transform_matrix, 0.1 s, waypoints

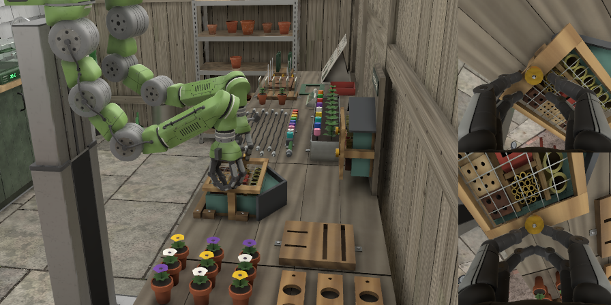R 487 -144 125, 0 -1 -100, 95 -32 0, 16, tips 17 -15 145, 18 17 145, -18 5 141, -18 -6 141. L 478 105 127, 0 0 -100, 68 -73 0, 40, tips 18 28 147, 18 -28 147, -18 -28 147, -18 28 146. Base. Camera 788 -1544 771, -19 92 -35, 98 19 -3
right matrix: 0.324 0.946 0.002 0.487 0.946 -0.324 -0.007 -0.144 -0.007 0.004 -1.000 0.125; gripper: 0.016; thumb: 0.017 -0.015 0.145; index: 0.018 0.017 0.145; middle: -0.018 0.005 0.141; ring: -0.018 -0.006 0.141
left matrix: 0.735 0.678 0.002 0.478 0.678 -0.735 -0.002 0.105 0.000 0.003 -1.000 0.127; gripper: 0.040; thumb: 0.018 0.028 0.147; index: 0.018 -0.028 0.147; middle: -0.018 -0.028 0.147; ring: -0.018 0.028 0.146
base: 0.000 0.000 0.000

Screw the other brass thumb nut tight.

right matrix: 0.319 0.948 0.002 0.489 0.948 -0.319 0.003 -0.136 0.003 0.001 -1.000 0.126; gripper: 0.002; thumb: 0.018 0.006 0.135; index: 0.014 -0.013 0.130; middle: -0.018 -0.012 0.132; ring: -0.018 0.011 0.132
left matrix: 0.738 0.675 0.002 0.479 0.675 -0.738 0.002 0.108 0.003 -0.001 -1.000 0.127; gripper: 0.041; index: 0.018 -0.028 0.146; middle: -0.018 -0.028 0.146; ring: -0.018 0.027 0.146
